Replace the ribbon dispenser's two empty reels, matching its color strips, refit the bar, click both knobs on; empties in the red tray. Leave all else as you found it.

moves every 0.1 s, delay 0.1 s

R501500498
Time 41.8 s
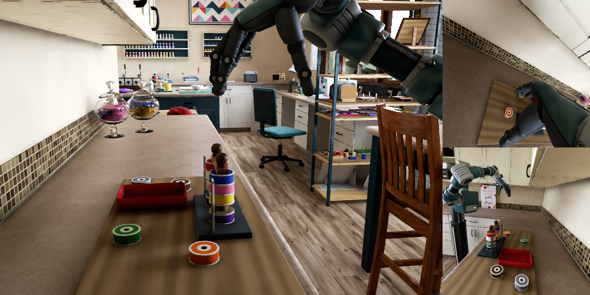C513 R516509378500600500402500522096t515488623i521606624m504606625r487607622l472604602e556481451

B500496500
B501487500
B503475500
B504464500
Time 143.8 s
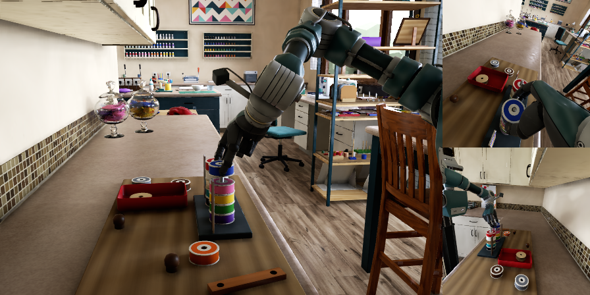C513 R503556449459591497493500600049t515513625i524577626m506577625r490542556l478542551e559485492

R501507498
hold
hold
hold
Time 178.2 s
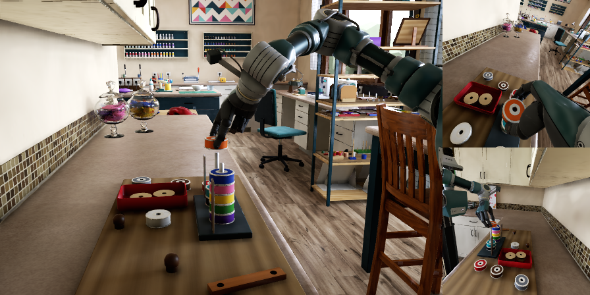C513 R499545472459591497493500600049t515514624i523578625m507578625r490542556l478542551e572483509

hold
R501499498
hold
hold
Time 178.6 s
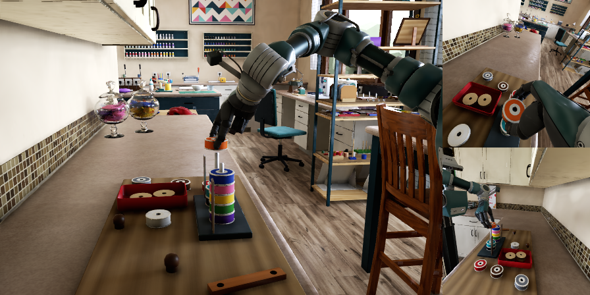C513 R499546472459591497493500600049t515514624i523578625m507578625r490542556l478542551e572483509

R501504499
R501510499
R501516499
R501519498
R501525498
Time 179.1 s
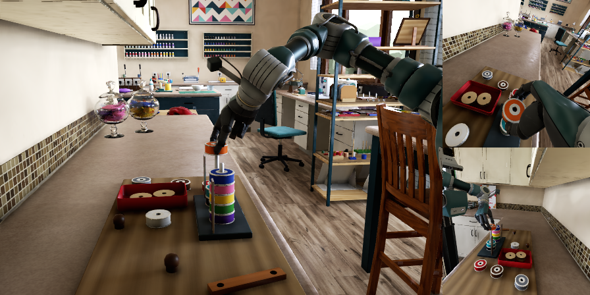C513 R499551472459591497493500600049t514514624i523578625m507578625r490542556l478542551e570486509

R500531499
R501533499
R501531498
R501525498t502513499r500501500
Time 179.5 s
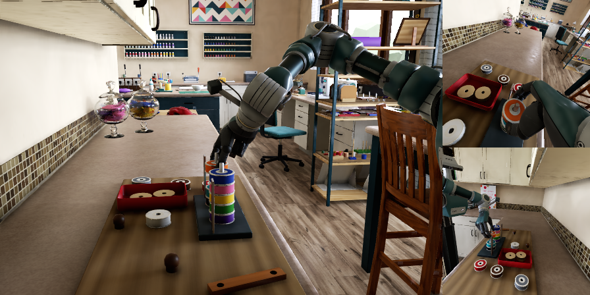C513 R499564472459591497493500600049t514514624i523578625m507578625r490542556l478542551e566492509

R501518499
R501509499
hold
hold
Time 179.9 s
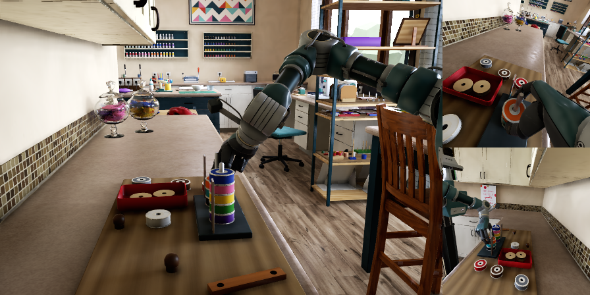C513 R499570472459591497493500600049t515514624i524578625m507578625r490543556l478542551e565495509

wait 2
Rt500506500i500498500m500496500
R500499498t499500500i500499500m500499500
R500498498t500499500i500501500m500501500
R500496498t500499500i500502500m500502500
R501487499t501498500i500503500m500502500
R501477499t501497500i500503500m500503500
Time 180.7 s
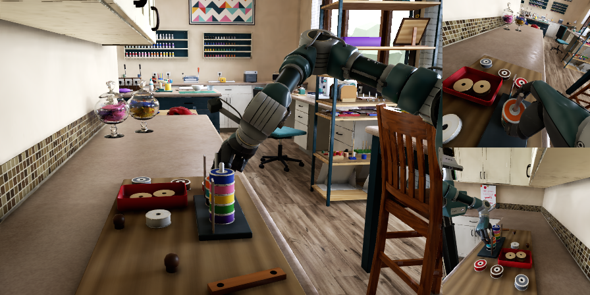C513 R499569472459591497493500600053t515512624i524579625m507580626r490543556l478542551e565494509

R501470499t500493500i500508500m500509500r500498503l501498502e509484500
R500466499i500508500r500499503l500499503
R499462497501501500500r500498506l501498505
R496461495500503500500r500500504l500499504
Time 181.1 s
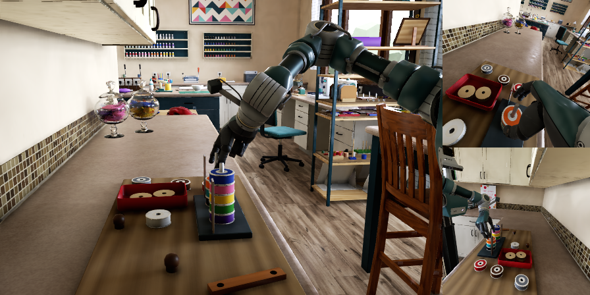C513 R499556472459591497493500600068t515505625i524588625m507588626r490542559l478541553e569487509

R487468490500505500500r500500502
R478478484500505500500r500500502l500500502
R469497478501505500500
R465513475501505500500r500500502l501500502
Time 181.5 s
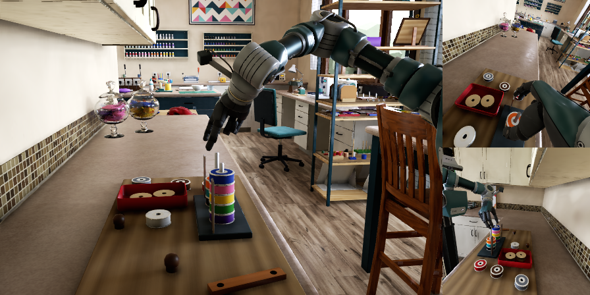C513 R492544468459591500500500600070t515504624i524589625m507589626r490541563l478540557e564484500

R465526475500506500500r500500502
R468531477500506501500
R471535479500506501500l500499501
R473537480500506501500r500499501
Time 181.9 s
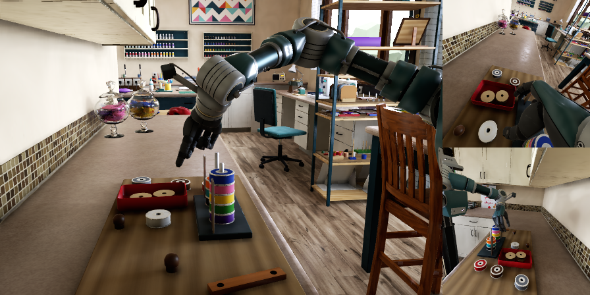C513 R477556458460592503509500600070t515504624i524589625m507589626r490541565l479540559e551494484

R478538483500506501500
R483535487501505501500
R490527492501503501500
R496519495500502501500
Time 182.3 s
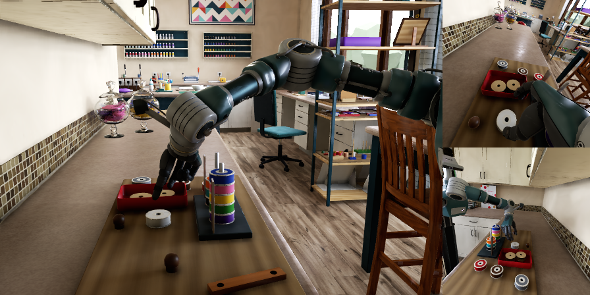C513 R468572452460592507517500599070t515504624i524589625m507589626r490540566l478539560e544506472

R500510498
hold
hold
hold
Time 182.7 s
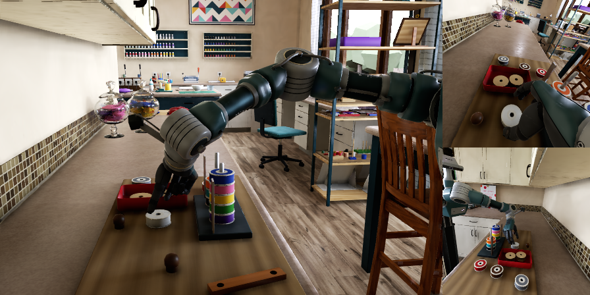C513 R468576451460591507518500598070t515504624i524589625m507589626r490540566l478539560e544508472

hold
R500506499
R500513499
R501516498
R501515498
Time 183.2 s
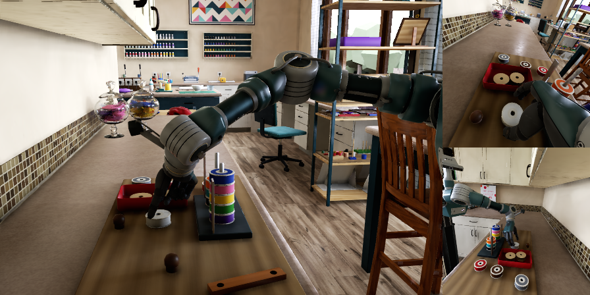C513 R467580451460591507518500598070t515504624i524589625m507589626r490540566l478539560e543511471

R502513499
R502510499
R501505499
hold
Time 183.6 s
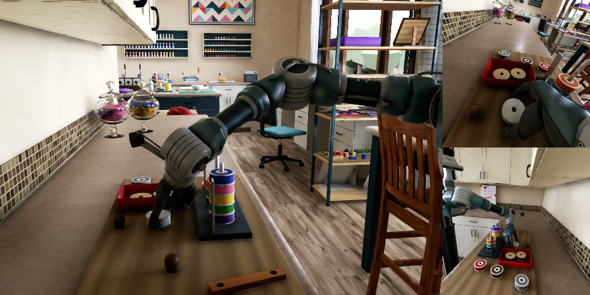C513 R467584451460591507518500598070t515504624i524589625m507589626r490540566l478539560e543513471

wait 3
Rt500505500i500495500m499495500
hold
Ri500495500m500495500
Rt500504500i500495500m500495500
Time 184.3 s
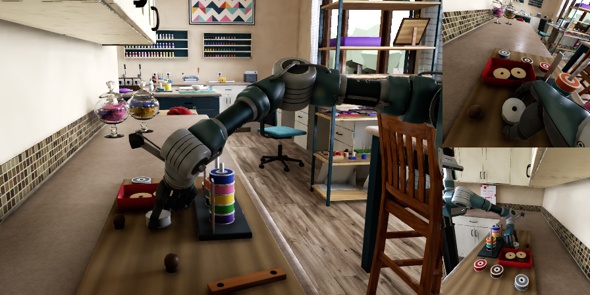C513 R467584451460591507518500598061t515508624i524584625m506585626r490540566l478539560e543513471

Rt500504500i500495500m500495500
Rt500504500i500495500m500495500
Rt500504500i500495500m500495500
Rt500499500i500495500m500494500
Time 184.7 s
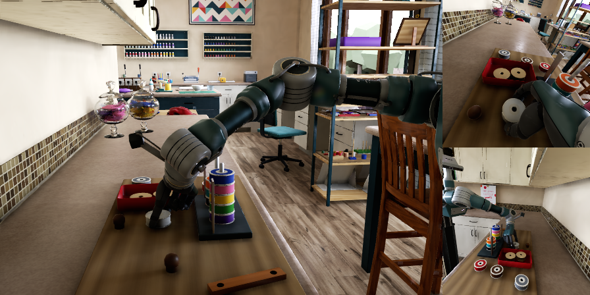C513 R467584451460591507518500598052t515512624i524579625m506579626r490540566l478539560e543513471

Rt500502500i500499500m500499499
Rt500508500i499499500m500498499r500500499l501501499
Rt501514499i499498500m500497499r500500497l501500497
Ri499496500l501500497
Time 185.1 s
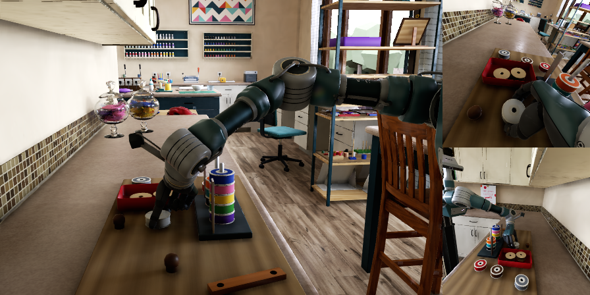C513 R467584451460591507518500598051t515512625i524578626m506578625r490540565l479539559e543513471

R501496499t501513498i500493499m500493498r500500497l501500497
R501489499i500492499r500500497l501500497
R501484499t500512499r500500497
R501485499m500493499r500500497l500500498
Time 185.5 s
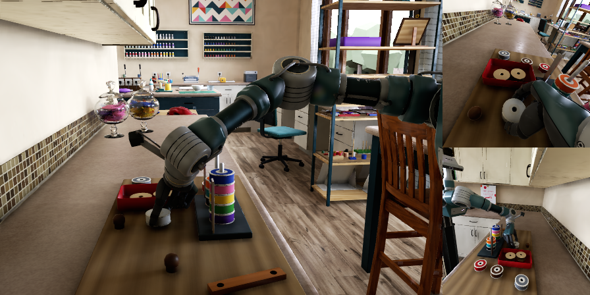C513 R467582451460591507518500598049t515513624i524577626m506578625r490540561l480539555e543511471

R501489499
Ri499494499r500501497l500501498
hold
hold
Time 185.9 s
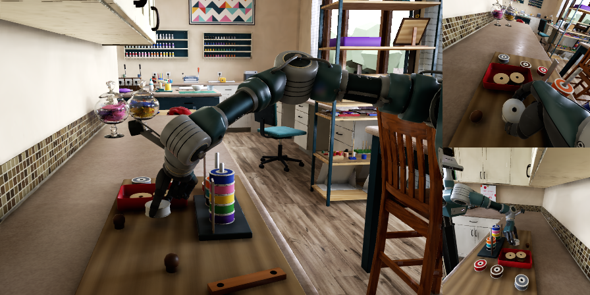C513 R467578451460591507518500598049t515513625i524577625m506577625r491540558l479540553e543510471

R501499499r499501499l500501499
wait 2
Rt501513498r500501499l500501499
R501498499
R502490500500499500500
R505479502500498500500
